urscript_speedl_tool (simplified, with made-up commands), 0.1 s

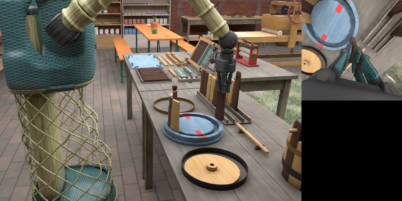R 355 443 1315, 1 100 0, 86 0 50, 13. Base. Camera 666, 0 36 93, 100 -1 0

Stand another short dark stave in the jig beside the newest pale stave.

speedl(in_tool([0.009, -0.276, 0.001, -0.01, 0.01, -0.53]), a=5)
rq_move(255)
set_base([0.000, 0.000, 0.00])
